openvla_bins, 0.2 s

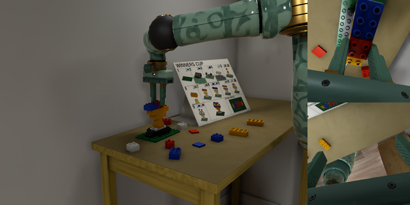R 534 -332 1341, 2 98 19, 81 -13 57, 110. L 16 -3 1060, 1 98 19, -78 -12 61, 30. Base. Camera 1134, -2 -98 -19

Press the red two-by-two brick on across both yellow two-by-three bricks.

128 128 128 128 128 128 255 128 131 129 127 128 128 48 128 128 128
